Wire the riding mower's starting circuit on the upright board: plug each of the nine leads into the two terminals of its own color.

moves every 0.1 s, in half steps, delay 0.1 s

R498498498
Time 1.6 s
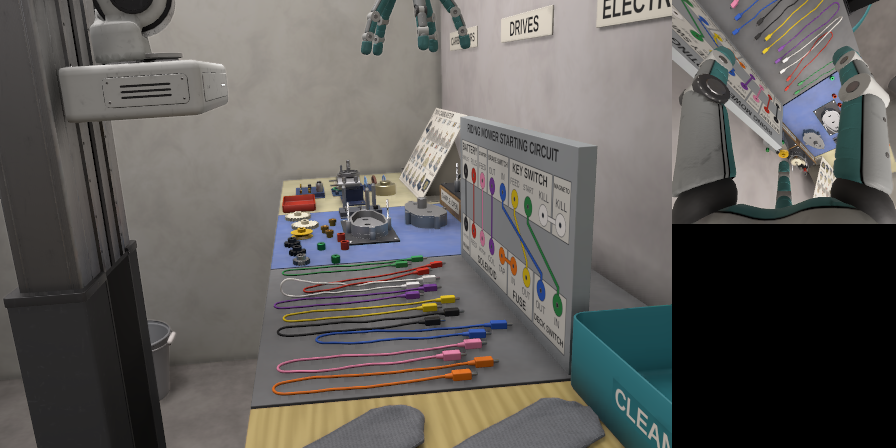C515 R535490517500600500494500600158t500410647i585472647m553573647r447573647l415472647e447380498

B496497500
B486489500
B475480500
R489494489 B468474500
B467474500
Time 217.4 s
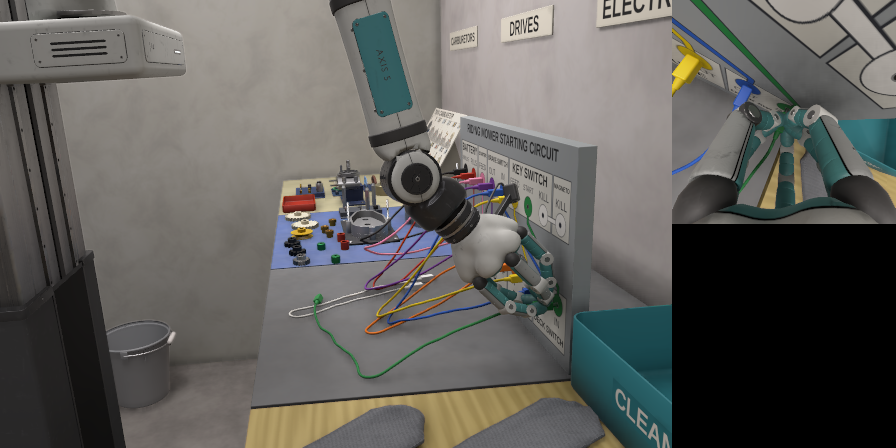C515 R566579436569572499477522405005t500491642i507498641m505507642r496513644l489492644e489438448

R508498500r518467466
R510498501500500494500
R510500501i471509471
R514500501498500494500
R516498501498498494500
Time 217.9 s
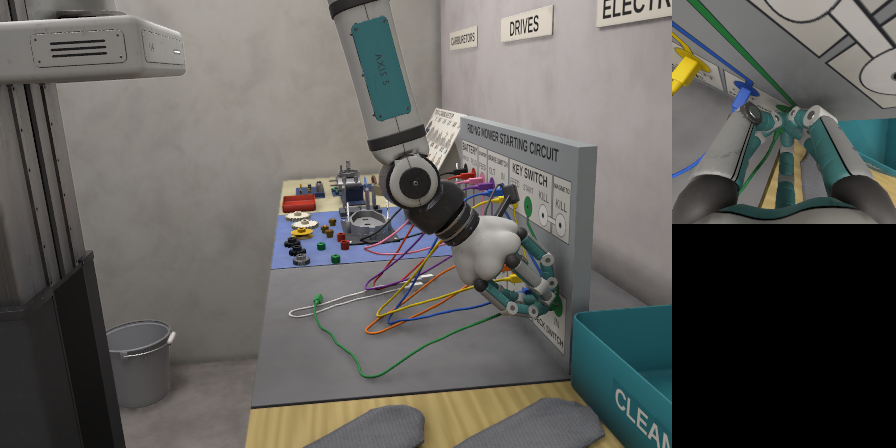C515 R566580436571570499477523405004t500492642i506498641m505507642r496513644l489492644e490440448

R518498501500498494500
R520498501
R520498501
R518496501
R520496501
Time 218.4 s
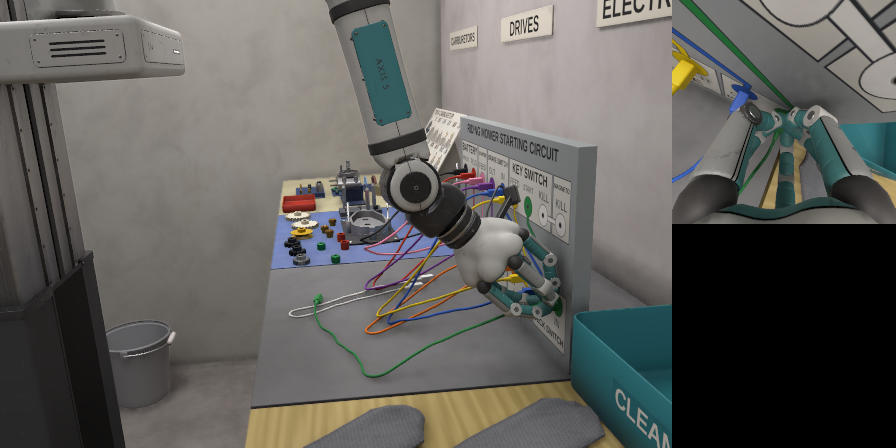C515 R568580436573568500478523405004t500492642i506498641m505507642r496513644l489492644e490441448

R516496501499500488500
R512494501499500480500
R508494500501500486500
R508494500
hold
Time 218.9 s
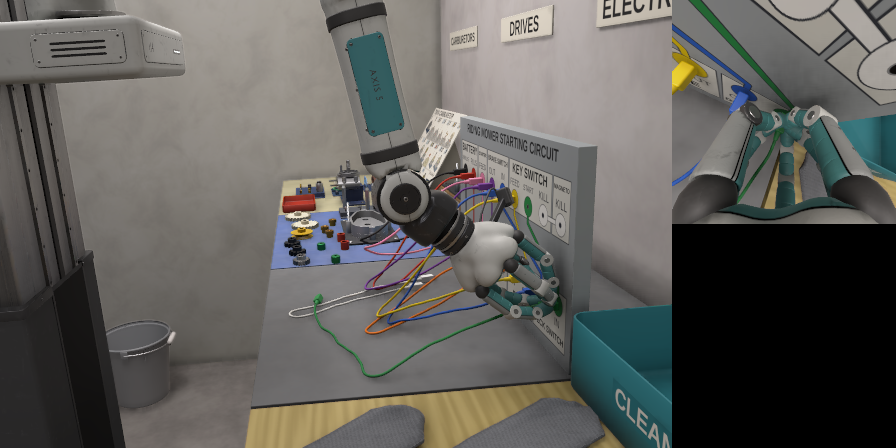C515 R568580436578563500479525405004t500492642i506498641m504507642r496513644l489492644e490443447

hold
R504494502t500518485i475508476m483476474r517471470l531515470
R500494502t500504495i490503491m493489490r507484487l515509487
Rt500488503i511496503m506507502r494502500l494502500
R500492500t500482505i519494506m511515505r489510503l485499503
R498492500r488510503l484499503
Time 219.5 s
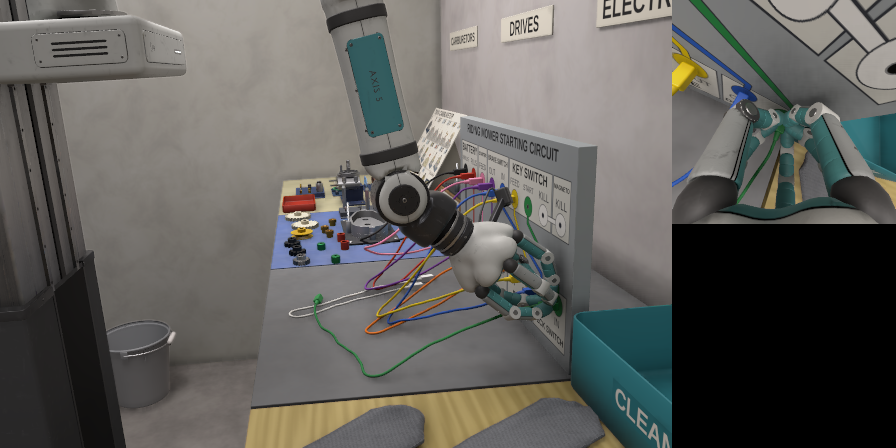C515 R567579436578562500480525405018t500482644i510496641m508512643r493517644l485492644e490443447

R498492500500500498500i519494507r488509503l485499503
R500490500i518494506r494503501l495500501
R498488500i519494505r499500500
R490480497i518494505r501498500l502501500
R478474497500498500500i517494504
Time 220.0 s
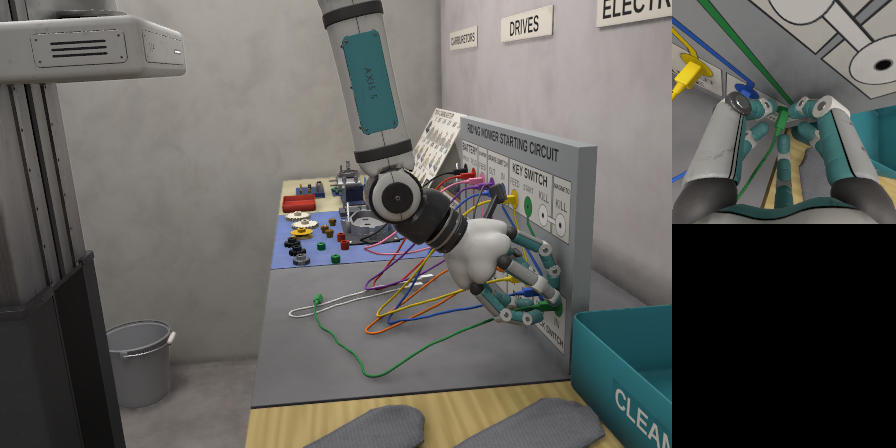C515 R565577436579561500480525405039t500473647i525493646m515522647r483523647l473491647e489441447

R460468496498490502500r501499500l501500500
R442464497498480504500i507497502
R422464500498472504500i494502499
R408468503496468504500i490503498
R399480509496466504500i490503498
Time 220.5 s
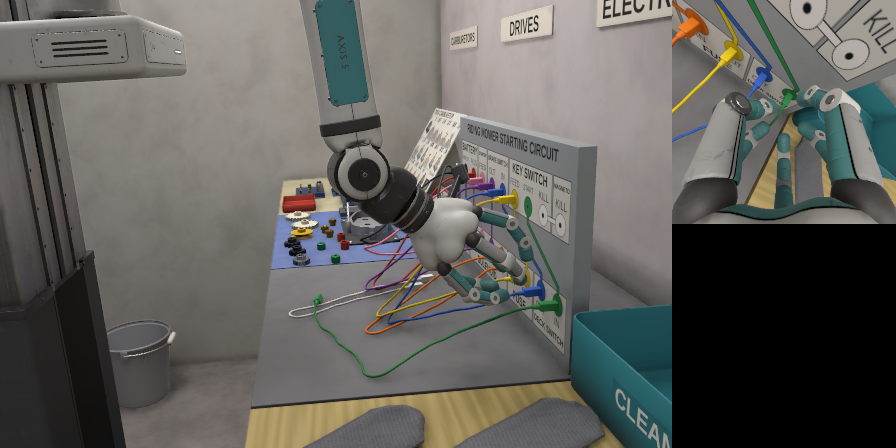C515 R548568436576564513498522403038t500473647i532490648m515522647r484522647l474492647e483429437

R397492514496466504500
R397498518496466506500
R401498525498464506500
R408502537498464506500
R419508552496466504500
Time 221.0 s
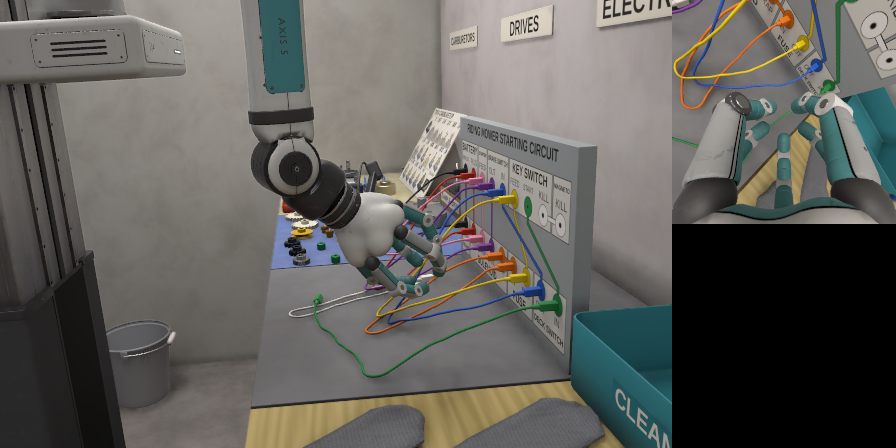C515 R521568443565568534528519406038t500473647i526491647m515522647r484522647l474492647e474424426

R430512570496466504500
R437514583496464506500
R441512587496464506500
R447512587496466506500
R459508590496466506500
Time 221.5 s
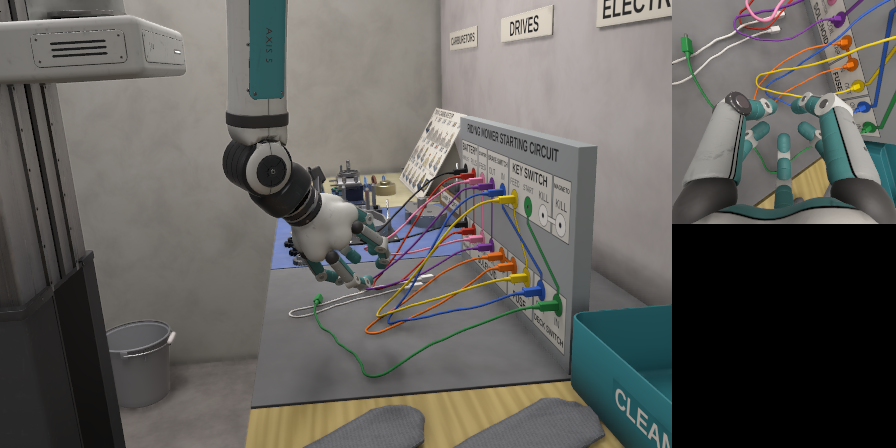C515 R504572464549572549556517419038t500473647i526491647m515522647r484522647l474492647e477425431

R473504597498466506500
R484502601498466504500
R490500602496466504500
R485508591496466506500
R474522579496466506500
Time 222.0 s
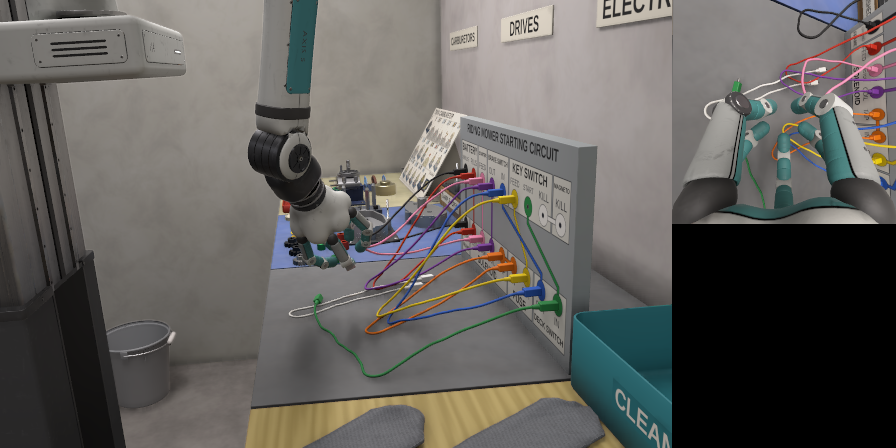C515 R498574491527576559579517441038t500473647i526491647m515522647r484522647l474492647e488424452

R457540560498468504500
R444556541498470504500
R453564523498476502500
R467562514498484502500
R484546507
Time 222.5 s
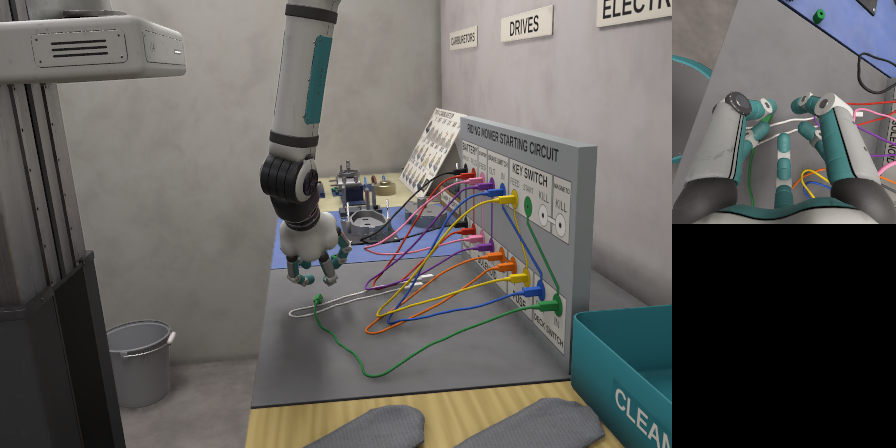C515 R486589502510579561590519461038t500473647i526491647m515522647r484522647l474492647e493439461

R494526502
R498510498
hold
hold
hold
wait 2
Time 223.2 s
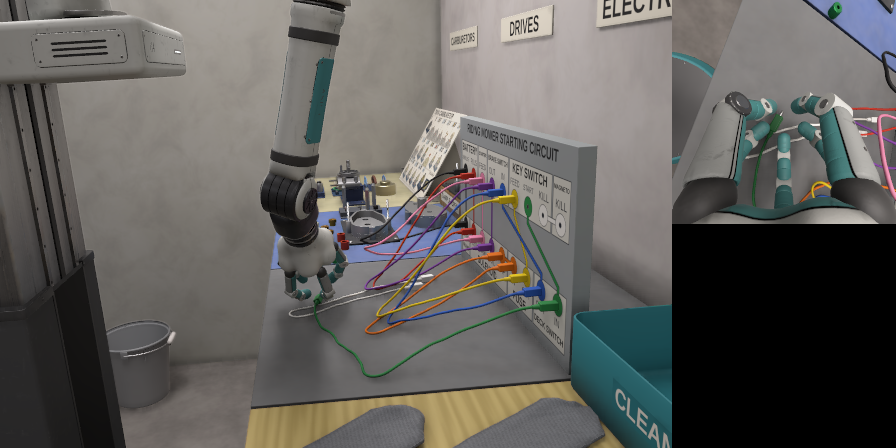C515 R485592503509579561590519462038t500473647i526491647m515522647r484522647l474492647e494442461

hold
R500506502500498500500
R502514502
R502518502
R500516500
R498510498
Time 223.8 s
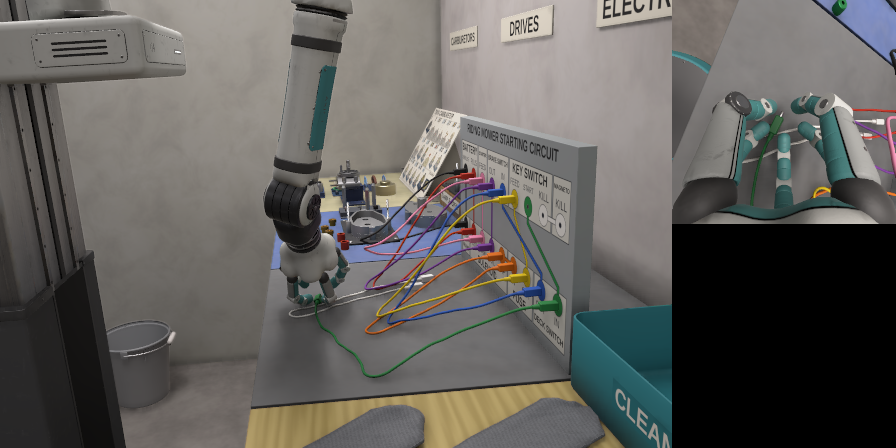C515 R486596503509579561591519462038t500473647i526491647m515522647r484522647l474492647e494446462

R498504498
R498502500
hold
Rr498501501
hold
R498500500500496500500r497502501
R498496502498484500500
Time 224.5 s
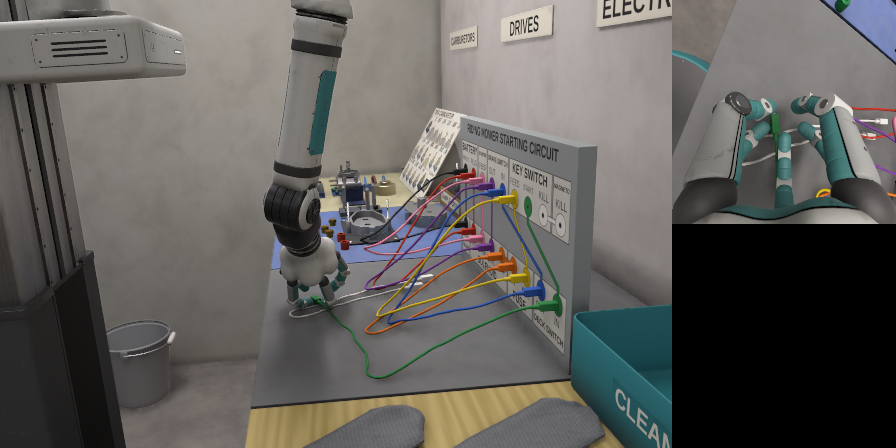C515 R486597503509579561591519463037t500473647i526491647m515522647r486521646l474491647e494446462

R498494502496470500500
R498492502496462500500r497502501
R496492504496462500500
R496492504496462500500r501500500
R498492502496464500500
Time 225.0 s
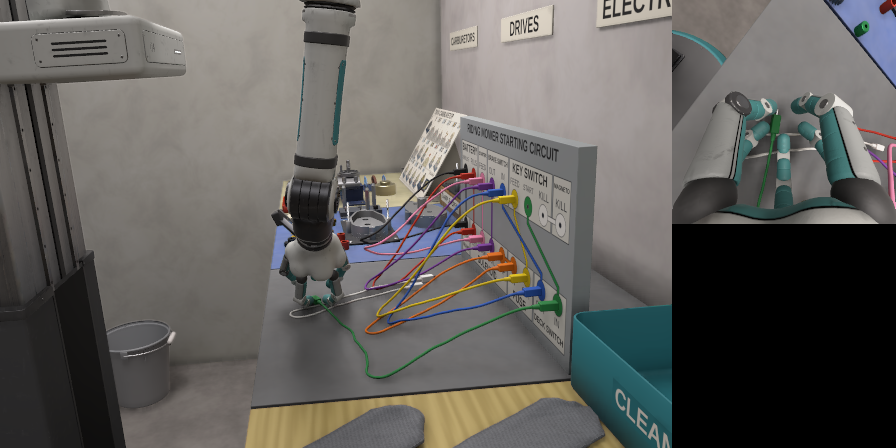C515 R485595504491581558598518490039t500473647i526491647m515522647r482523647l474491647e495443467

R498502500498478500500r502499500
R496510500r501499500
R498510500
hold
R498502500
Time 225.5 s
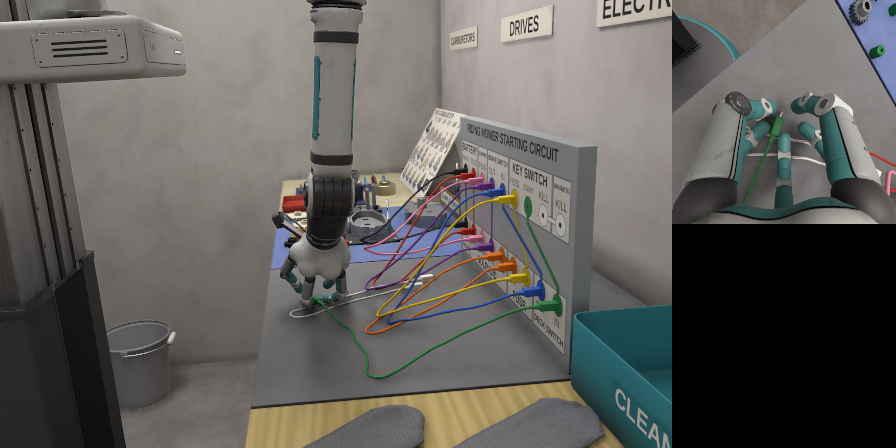C515 R485597504484582555598517503037t500473647i526491647m515522647r485521646l474491647e495444469

hold
Rr498501501
hold
Rt500502500i498501500m499498500r499500501l502501500
R496502502t500505500i494502500m497496500r502496501l505502500
R496504502t500508500i491503500m495493500r504494501l508503500
R496506502t500506500i494502500m497496500r502496500l505502500
Rt500505500i494502500m497495500r502495500l506502500
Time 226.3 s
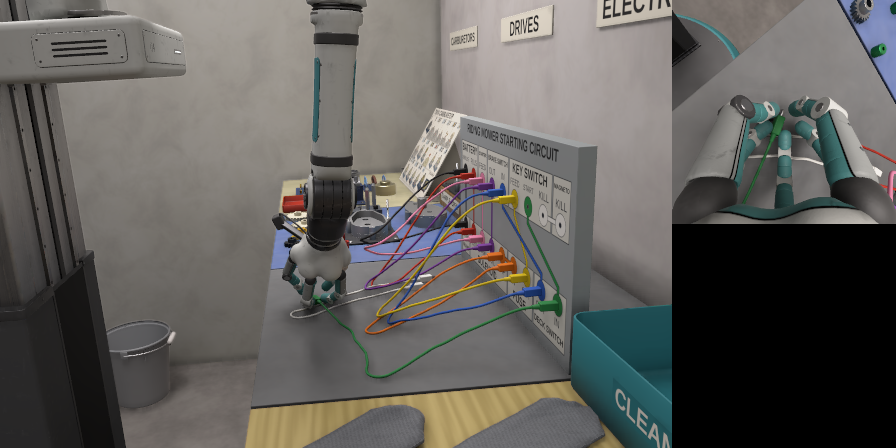C515 R485597504484582555598517503024t500480647i519494647m512517647r490517647l480493647e495444469

R498504500t500501500i498501499m499498499r499498500l502501499
R498504500t500507497i489503495m494491495r505491496l511505495
Rt500515491i479507486m487482487r511481487l522509486
R496498500t500522486i470510478m482475479r516473478l531513477
R498480500t500518488i475508480m485479481r514474478l528514477
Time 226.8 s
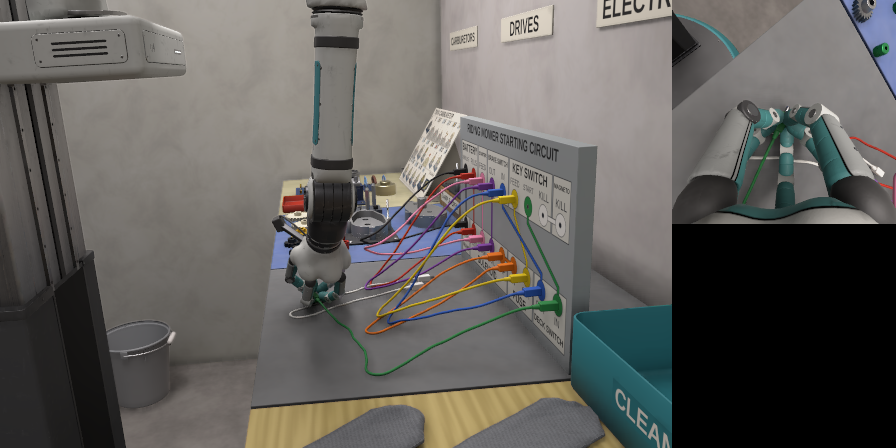C515 R484598504484582555598518503006t500489643i507497642m505507642r496513644l489492644e495445469

R498462500t500515490i480507484m487482484r512476480l524514480
R498446500m487483484r512476481
R498438498t500513491i481507485m488483485r511477482l523513481
R498458498m488484485
R498484500i482507486m488484486l522513482
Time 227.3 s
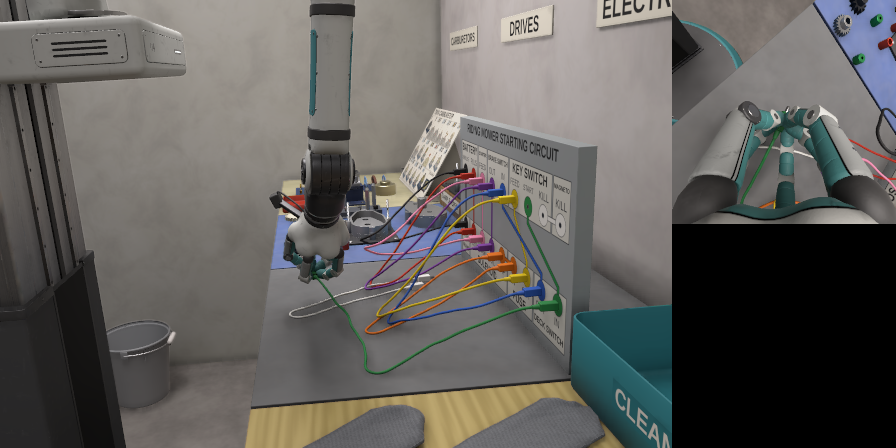C515 R484586504484582555598517503006t500490642i507497641m505507642r496512644l489491644e493433469

R498498500t500513492r511478483
hold
Ri482506486
Rt500512492i483506487m489485487l521513483
R503492490500506500500t500515489i479507483m487482483r512475479l525514479
R511482477500516498500i479508482m486481482r513475479l525514478
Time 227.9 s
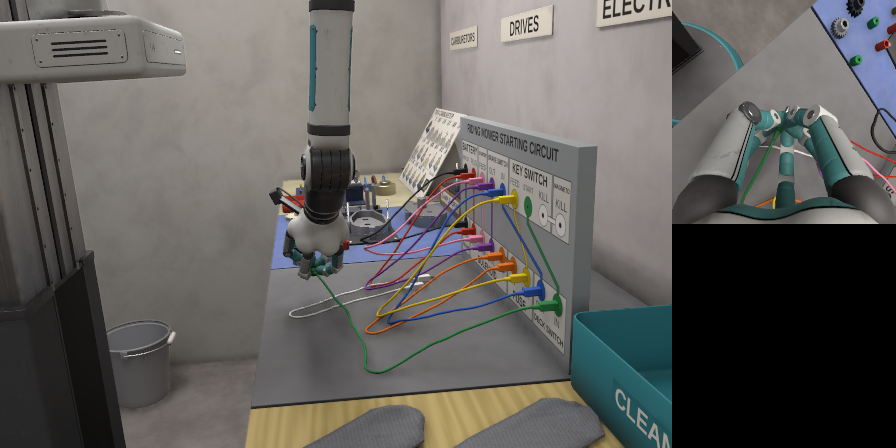C515 R485586504484582555598518503006t500490643i507497642m505507642r497513644l489492644e493432469

R518470463502526498500t500516489i478508482
R521464453504532498500r513474478
R525462447502536498500
R525460447502538498500
R527460449504538498500
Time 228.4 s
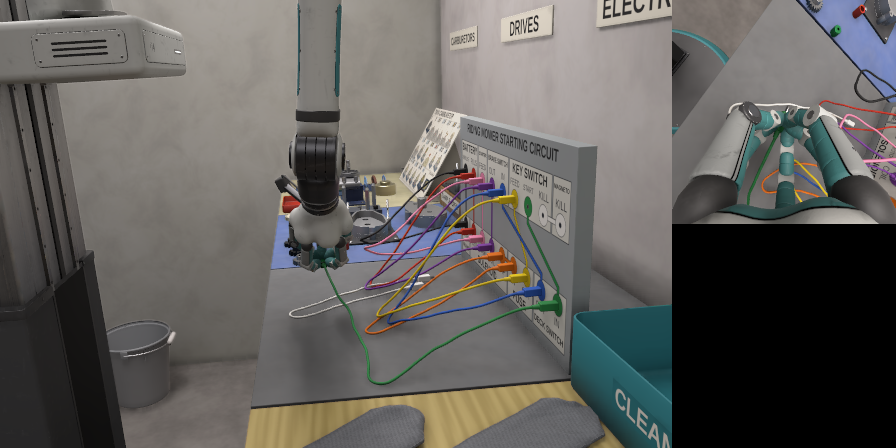C515 R491577493501581559596516476005t500490642i507497641m505507642r497512644l489492644e488423455

R529462449504536498500
R531464452502536498500
R537464454502538498500
R538466456502538498500
R540468458502536496500
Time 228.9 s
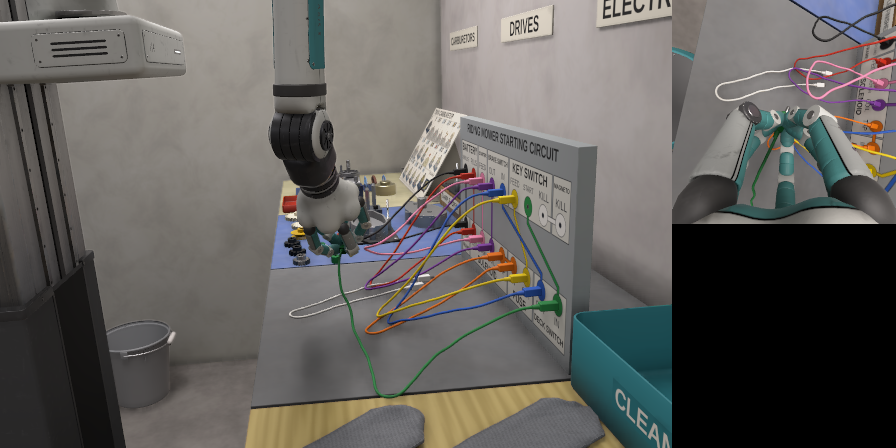C515 R501567479523579557581516444005t500490642i507497641m505507642r497512644l489492644e481415445

R540468458502536496500
R540468458502536498500
R542468458502538498500
R542468458502538498500
R542468462504536496500
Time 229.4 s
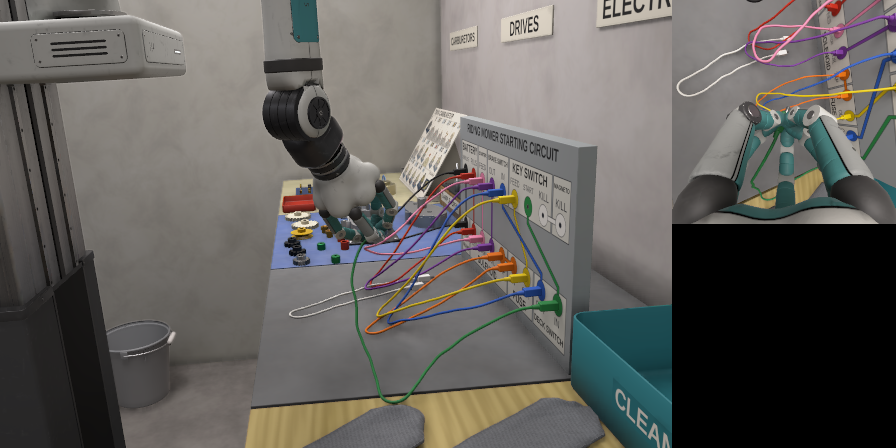C515 R514558467543577546557516419005t500490642i507497641m505507642r497512644l489492644e476408443

R548470469502536496500
R553474481502538498500
R558476493502538498500l526514478
R562476501502536498500
R564476503502536496500
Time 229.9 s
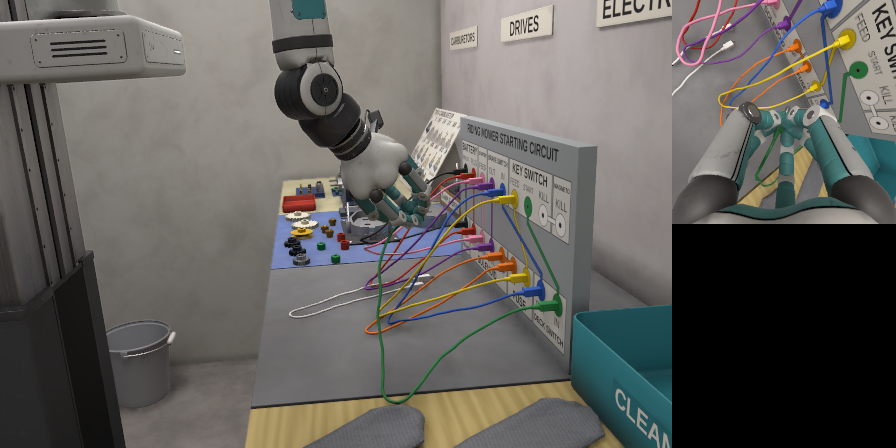C515 R530551461558575530526518405005t500490642i507497641m505507642r497512644l489492644e477403450

R564480503502538496500
R562484505502538498500
R564492507502538498500
R564506509502536496500
R560514509502530498500
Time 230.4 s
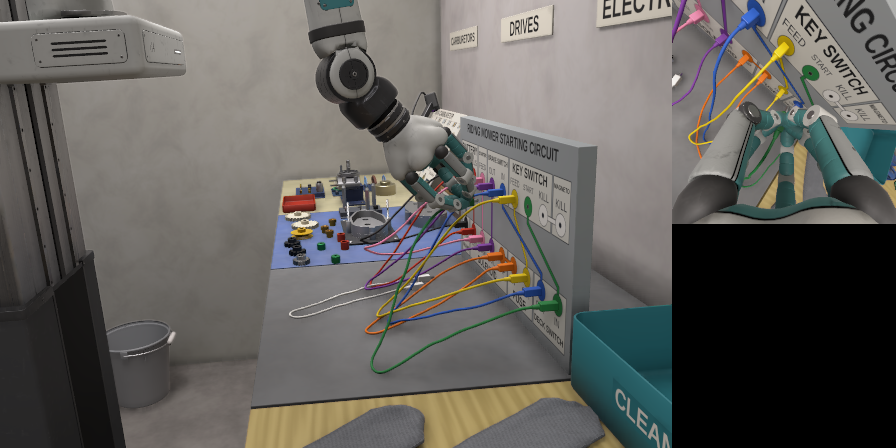C515 R546547462567574512495520402005t500490642i507497641m505507642r497512644l489492644e480403461

R558512507500522498500
R546508504500514498500
R530502502
R516498501
hold
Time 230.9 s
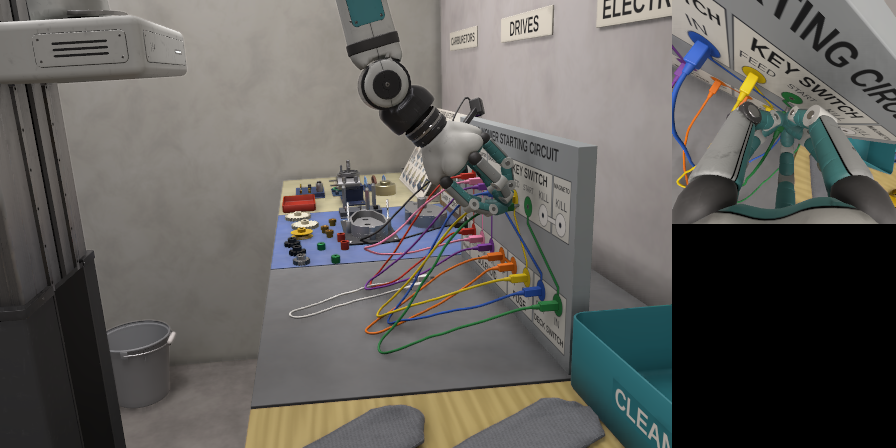C515 R561551464569573500478521405005t500490642i507497641m505507642r497512644l489492644e485409468

hold
hold
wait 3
R502498498
R506498498
R508498498500500502500
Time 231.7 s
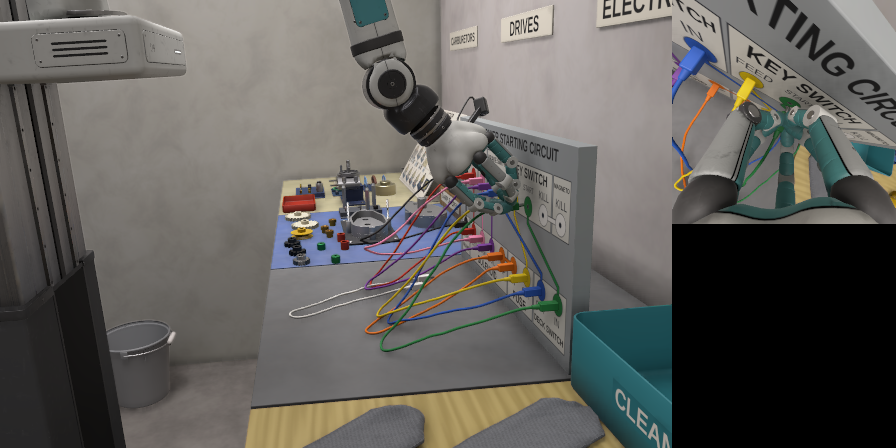C515 R562550464569573500478521405005t500490642i507497641m505507642r497512644l489492644e485409468

R506498498
R506498498
R506498500
R506496500
hold
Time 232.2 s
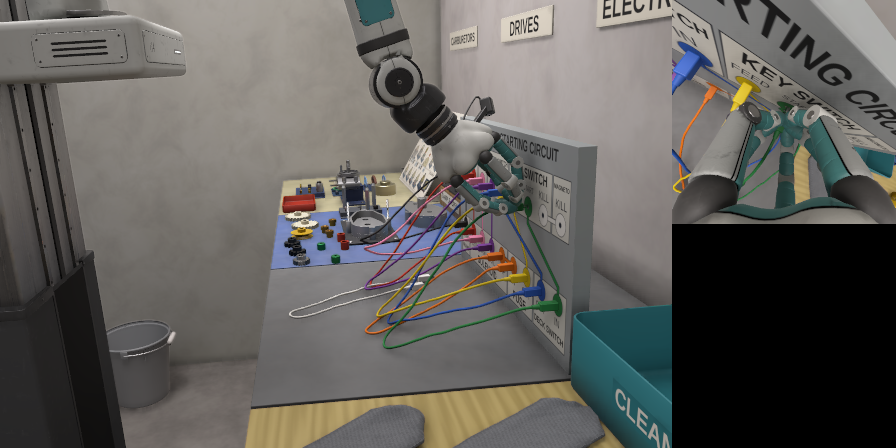C515 R564551464568573500478521405005t500490642i506497641m505507642r496512644l489492644e485409468

hold
R506498498
R508498498
hold
hold
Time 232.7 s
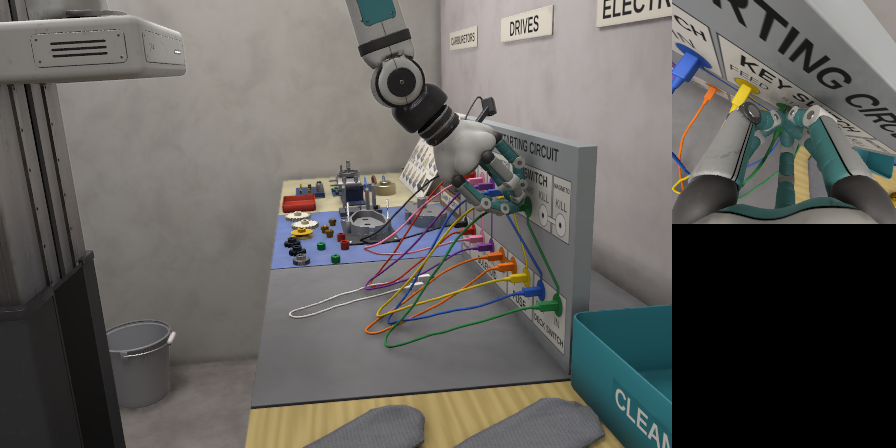C515 R564551464568574500478521405005t500490642i506497641m505507642r496512644l489492644e485410469

hold
R504496498500500496500t500521483i472509473m482476473r517469469l532517469
Rt500522482i471510471m481474471r518468467l533517467
R504498498500500496500l533517466
R506498498500500494500r518468466
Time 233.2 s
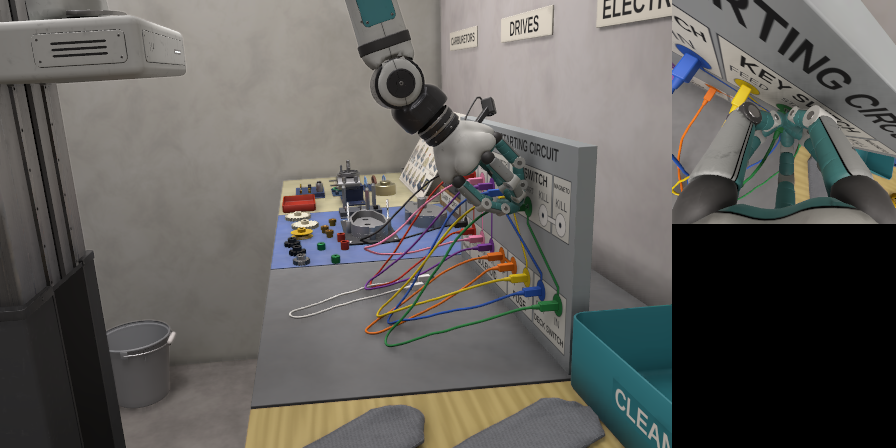C515 R565551464569573500478521405004t500491642i506498641m505507641r497512643l489492644e485410468

R510498499500500494500l533518466
R512498499500500494500
R514498499500500494500r518468467
R516498499500500494500
R514498499
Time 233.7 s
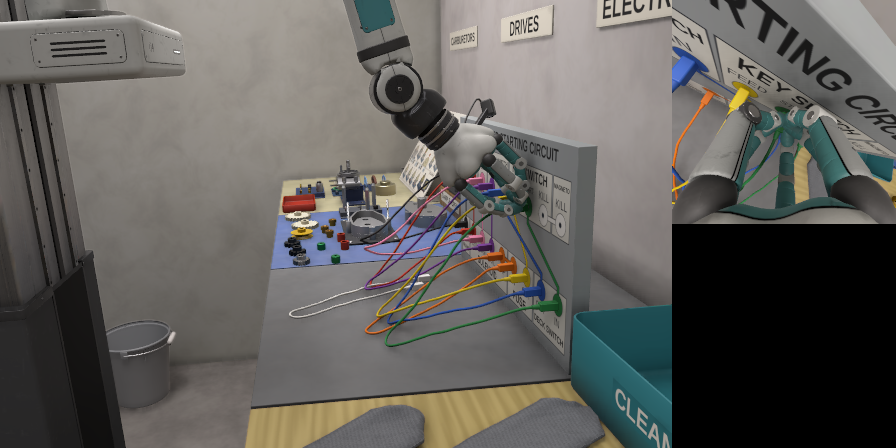C515 R566551464571570501479522405004t500491642i506498641m505507641r497512643l489492644e486412468

R516496499
R518496499
R520496499500500496500
R516496499501500486500
R510496499501500478500
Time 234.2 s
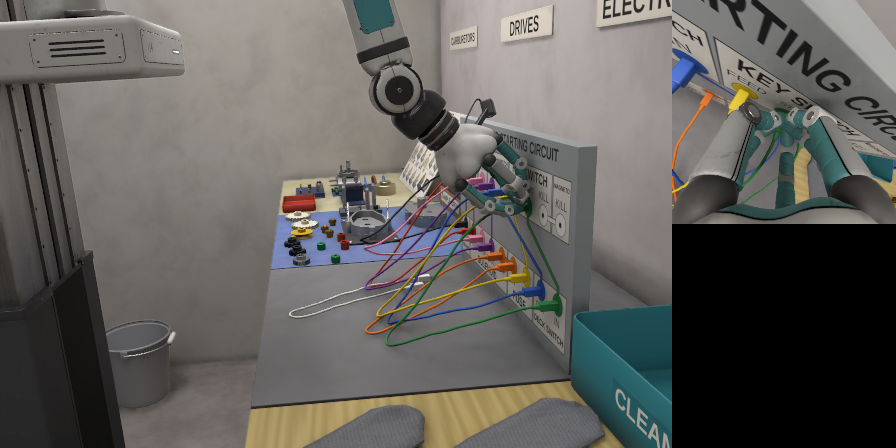C515 R566551464572569501479523405005t500491642i505498640m505507641r497512643l489492644e486412468

R508496498499500482500
R506496498
hold
hold
R502494498t500511492i484505487m489485487r510481485l519510485
R500494498t500501500i499500500m500499500r500499500l501500500
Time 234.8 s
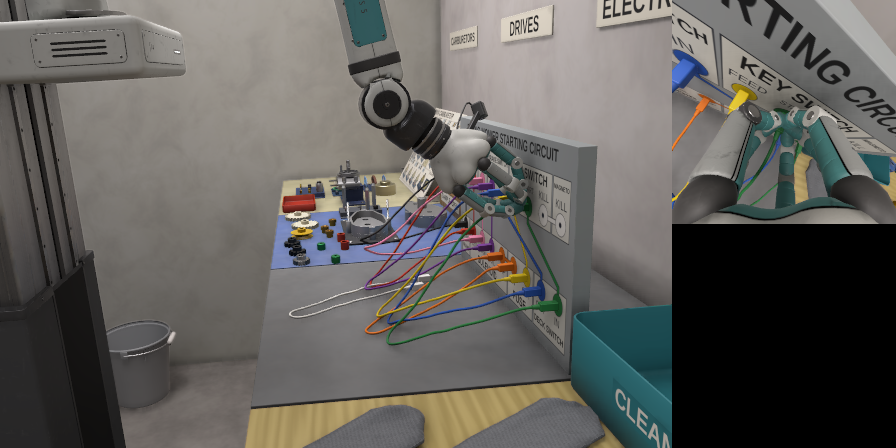C515 R566551464578562501481524405005t500491642i506498641m505507641r497512644l489492644e487414468

R498494498t500499500i501500500m500501500r500501500l499500500
hold
R498496498t500501499m500500499r501499499l501501499
R496494498t500500499i499500499r500499499l501501499
R494492500t500497500i503499500m502503500r498502499l496500499
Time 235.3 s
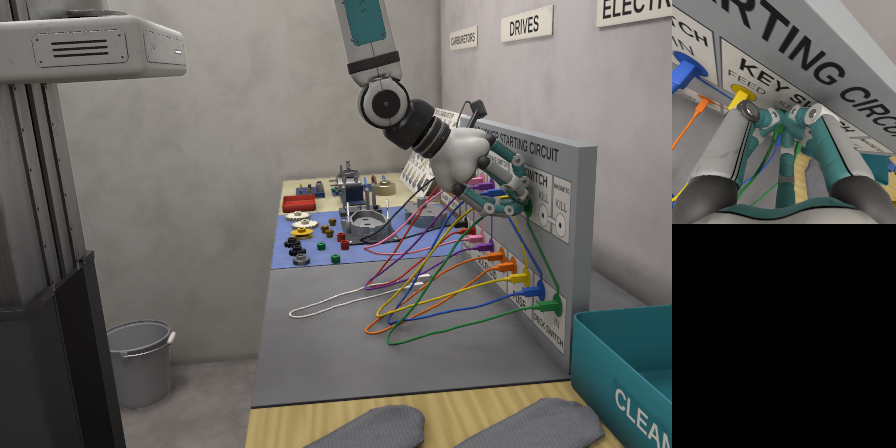C515 R566550464579562501482525405011t500487643i509497642m507510643r495515645l486490645e487414468

R490490499t500489501i512496502m507509502r493506500l489500500
R482484499t500484502i517495503m510513503r490509501l483499500
R470480496t500482503i520494504m511515503r488511502l484498502
R454480497500496504500t500484503i518494503m510514503r489511502l486498502
R438484497500494508500t500487501i515495502m509512501r491510501l489498501
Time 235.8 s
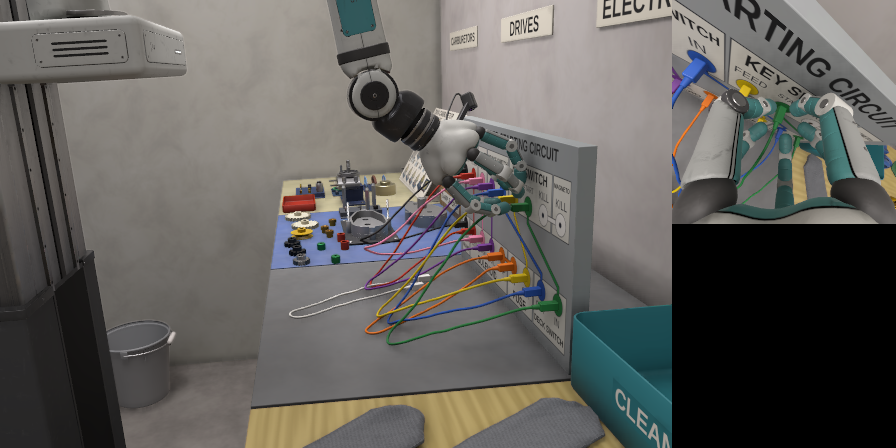C515 R559546464578563502482524405048t500467646i529491646m518525646r482526646l468489646e484408467

R420492500499492510500m506508501
R407502507497488510500t500496500r496504500
R405516515497488512500
R407530519497488512500i501500500
R409536523497488512500
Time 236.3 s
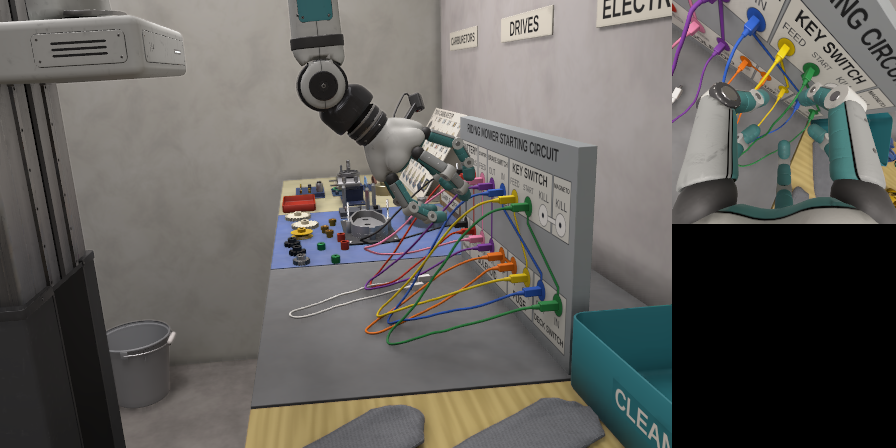C515 R535549467571570507490521403066t500459647i538487647m524533647r476533647l461488646e481404464

R409538525499488514500
R412538529499488514500
R416540535497488512500
R423542546497488512500
R431544554497488512500
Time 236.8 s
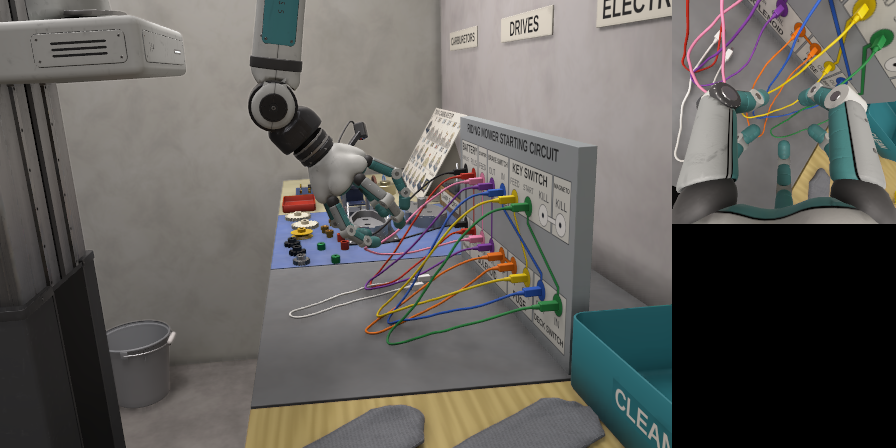C515 R511560476561578513498518402066t500459647i539488647m524533647r476533647l461488646e485410466

R435546563497488512500
R436546565499488514500
R438548563499488512500
R443550557497490512500
R456558544497492510500
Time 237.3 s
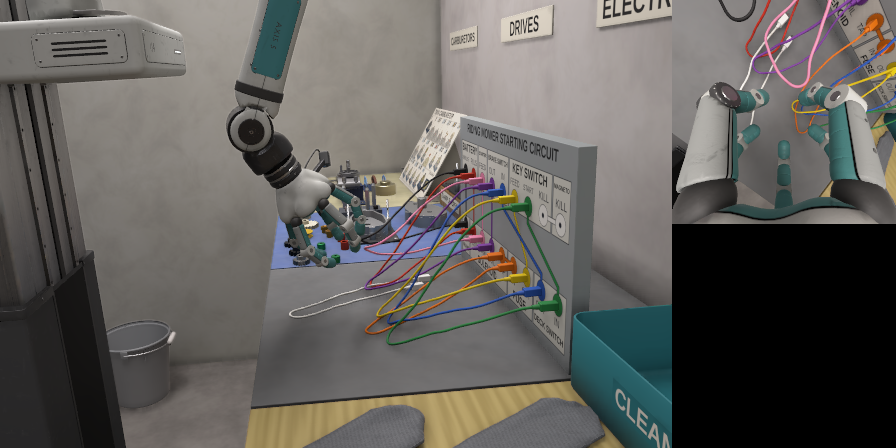C515 R494574493549585517507516401066t500459647i539488647m524533647r476533647l461488646e491423484

R470564528500494506500
R487566513
R504560506
R518542509
R525520513
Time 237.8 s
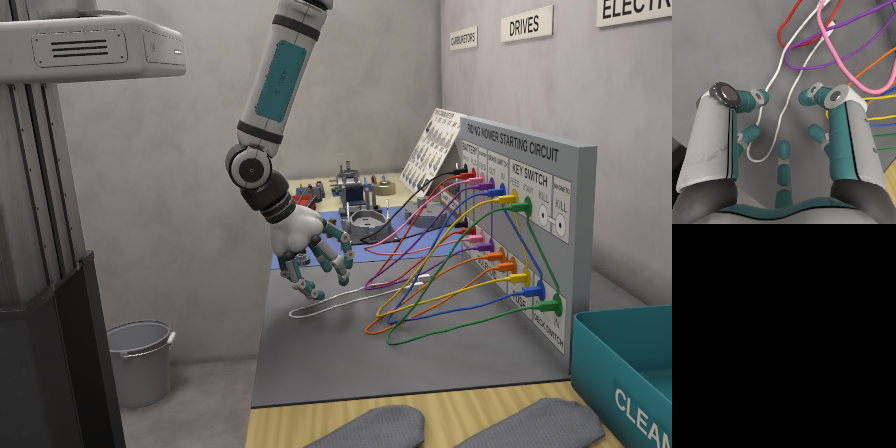C515 R492591499547587518509516402066t500459647i539488647m524533647r476533647l461488646e494440492

R521504511
R514498507
R508498502
hold
hold
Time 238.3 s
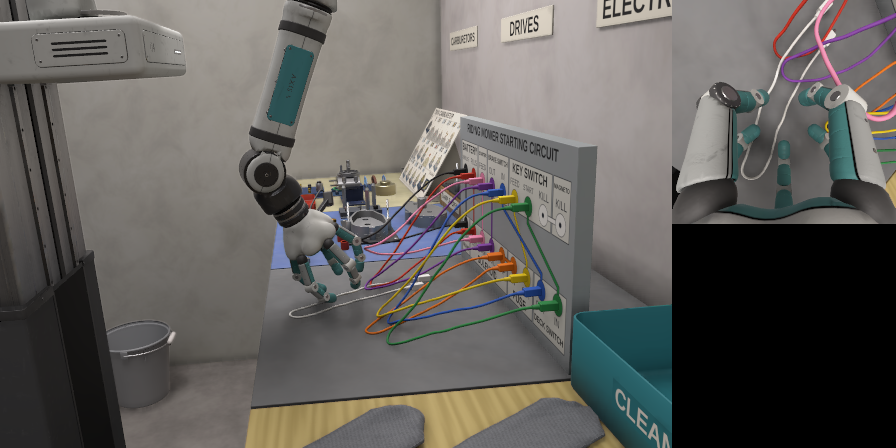C515 R496592501547587518509516402066t500459647i539488647m524533647r476533647l461488646e494439494

hold
hold
hold
R498498496
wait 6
R496502498t500503500i496501500m498497500r502497500l503501500
R494506500t500505500i495502500m497496500r503496500l506502500
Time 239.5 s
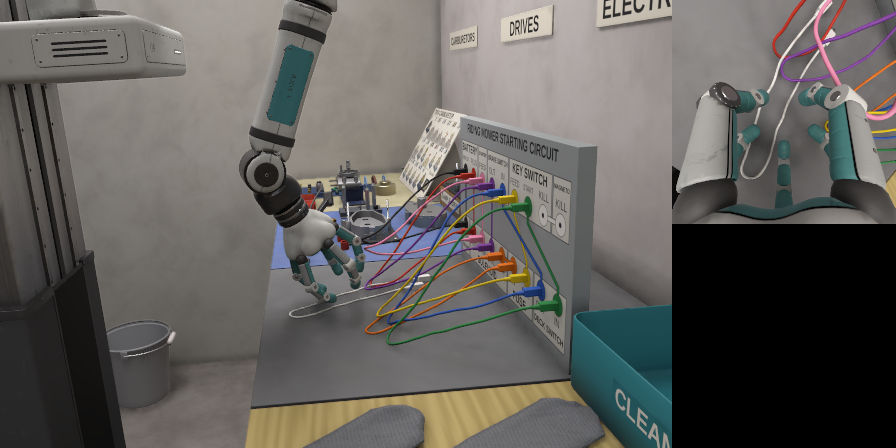C515 R496592500547587518509516402066t500459647i539488647m524533647r476533647l461488646e494439493

R492508500t500505500i495502500m497496500r503496500l504501500
R494510500t500505500i495502500m497496500r503496500l504501500
R494510498t500505500i495501500m497496500r503496500l504501500
R494510498r503496500
R494510498t500503499i495502498m497495498r503496498l504501499
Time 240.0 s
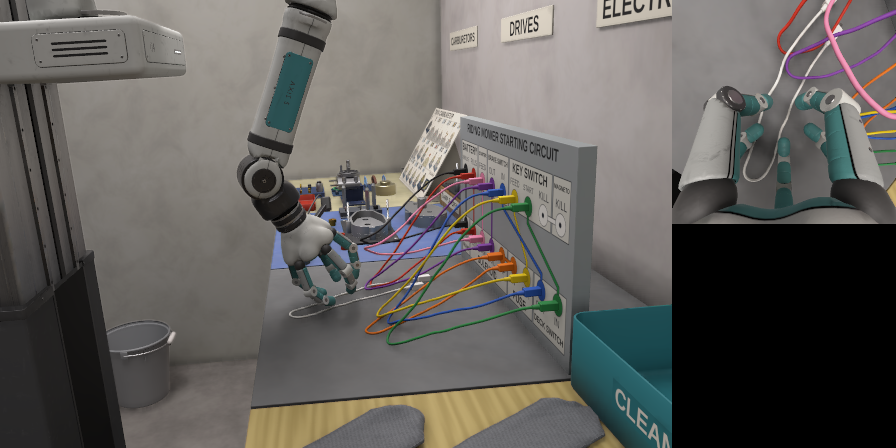C515 R495595501547587518509516402051t500467647i531490647m520527647r480527647l467489646e494443494

R492510496500498500500t500510496i485505494m491487494r509488494l514504495
R479506489500494500500t500501500i499500500m500499500r500499500l500500501
R465502480500490500500t500504499i495502499m497496499r503495499l505502499
R454500469500486500500t500495502i508497503m504506503r496506503l494498502
R446498465500482500500i506498502
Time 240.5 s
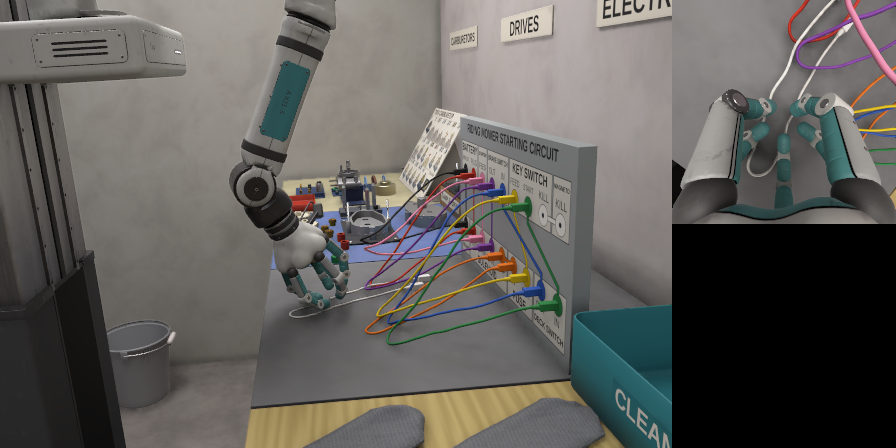C515 R489597498545587521515515402037t500472645i524492645m515521645r484521645l474491645e495447486

R444498463500482500500
R446500459502480500500
R457500452502478500500l499500501
R471500444500476500500
R483500439500474500500r498501501l498501501
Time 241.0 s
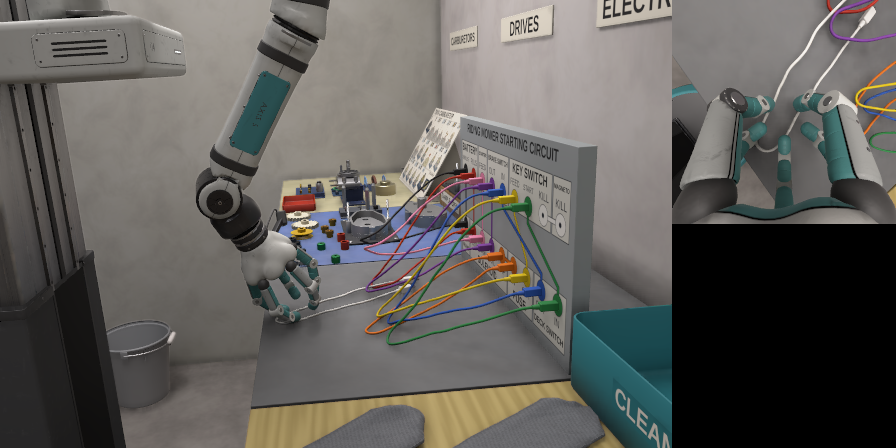C515 R476597486541587529534516407046t500469646i530490647m518525646r483525646l471490646e492450454

R492500433500474500500
R494500432500474500500l497501501
R496500432500476500500r498502501
R498500432500478500500r497503501
R500500432500480500500r497503502l496502502
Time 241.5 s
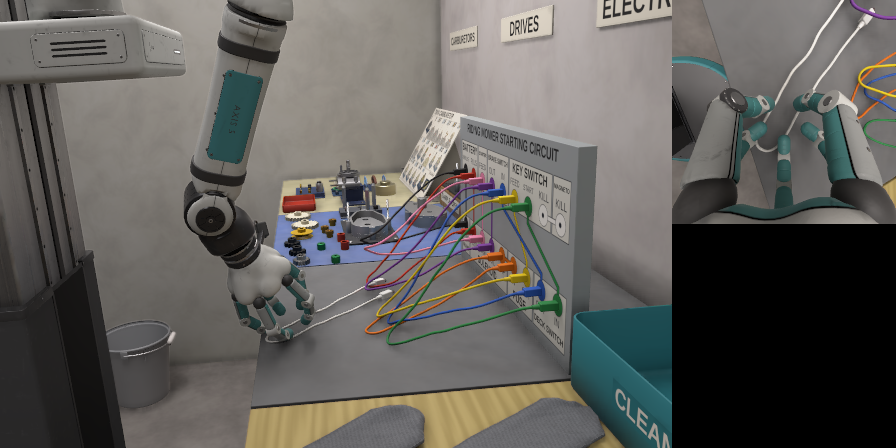C515 R474597469533586538555515418046t500468646i530490647m518525646r482524646l472489646e477445424

R502500432500482502500
R502500432500484502500
R504500432500484500500l495502501
R504500434500484500500r497504501
R503502440498486500500
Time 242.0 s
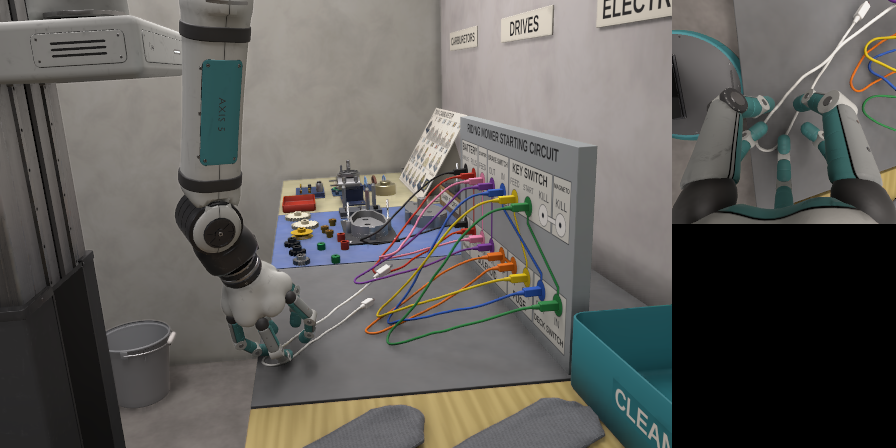C515 R474596450526586544568516428046t500468646i530490647m518525646r482525647l471490647e466441413

R503502452498488500500r497504501l495501501
R503500474l494501501
R502500492r496504501
Rl494501501
hold
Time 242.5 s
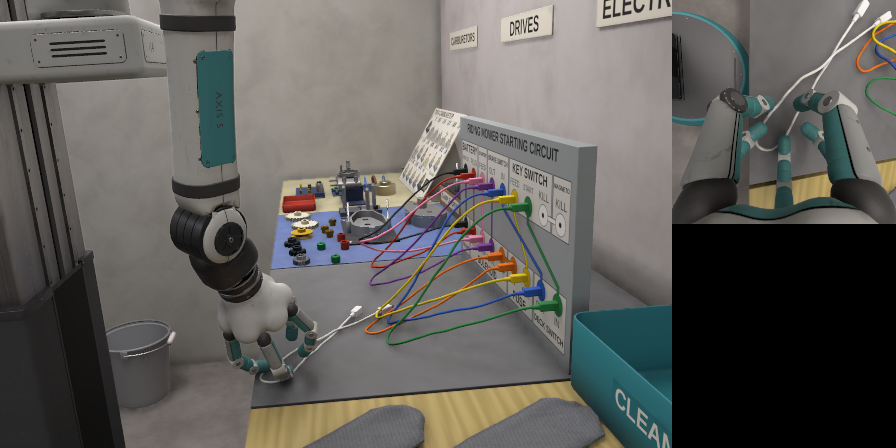C515 R474596442523587545573515433047t500468646i530490647m518525646r482526646l471490646e463441410

Rr496503502l494501502
hold
Rl494501502
hold
Rl493501502
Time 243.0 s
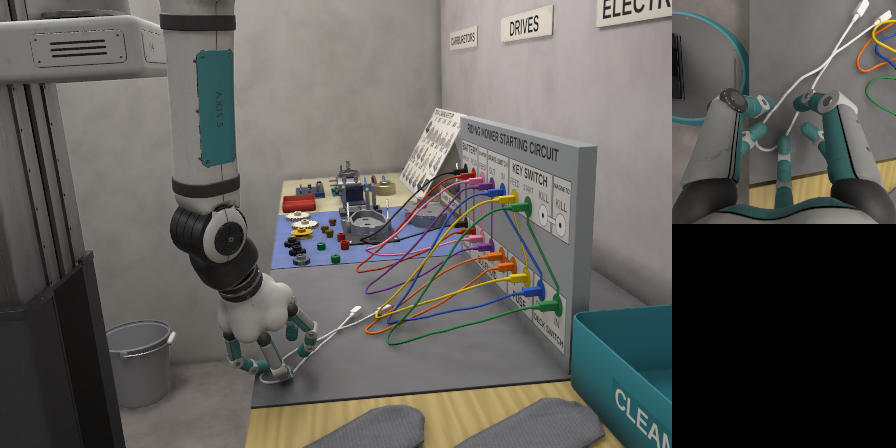C515 R474596442523587544573515433047t500468646i530490647m518525646r482526647l470490646e463440410

hold
hold
hold
R508490508t500501500i498501500m499499500r499500501l498501501
R515480517502504500500t500504500i496501500m498497500r502497500l503501500
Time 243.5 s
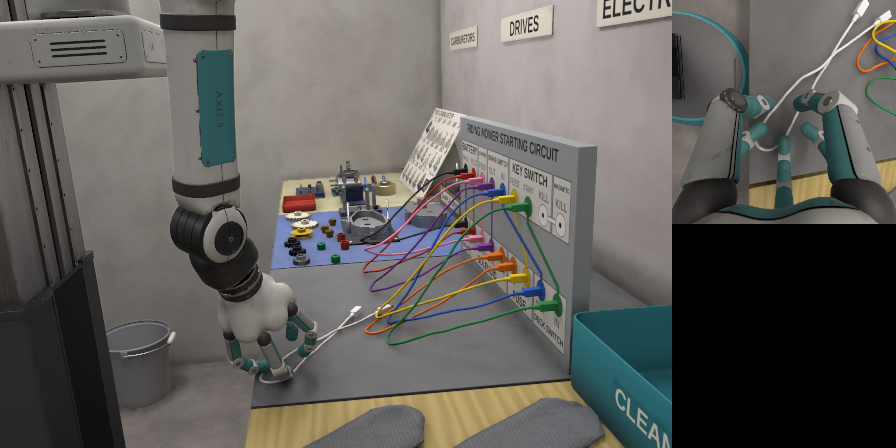C515 R474596442523587544573515433047t500468646i530490647m518525646r482526647l470490647e463440410

R530474536502512500500t500507498i489504496m493491496r508489495l513503495
R541474556502520500500t500500501i499500500m500499500r502498499l503500499
R550482571500522498500t500501500i500500501m500500501r501499500l502500500
R554492581502524498500t500509497i488504495m493490495r508490495l512503495
R554498583502526498500t500501500i501500501m500501501r500501501l499499501
